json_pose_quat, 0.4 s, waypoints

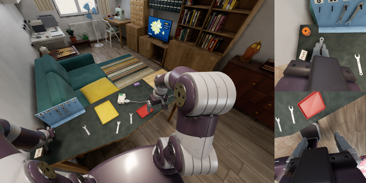R 316 -266 183, 0 0 -100, 0 -100 0, 94. L 421 406 107, 58 32 -75, 19 -95 -25, 9. Base. Camera 16 -27 720, 65 -24 -73, -34 -94 0
{"right": {"position": [0.316, -0.266, 0.183], "rotation": [0.000, -1.000, 0.000, 0.001], "gripper": 0.094}, "left": {"position": [0.421, 0.406, 0.107], "rotation": [0.151, -0.935, -0.051, -0.318], "gripper": 0.009}, "base": [0.000, 0.000, 0.000]}

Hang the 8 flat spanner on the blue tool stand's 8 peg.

{"right": {"position": [0.316, -0.267, 0.183]}, "left": {"position": [0.476, 0.427, 0.111], "rotation": [0.107, -0.829, -0.105, -0.539], "gripper": 0.000}}
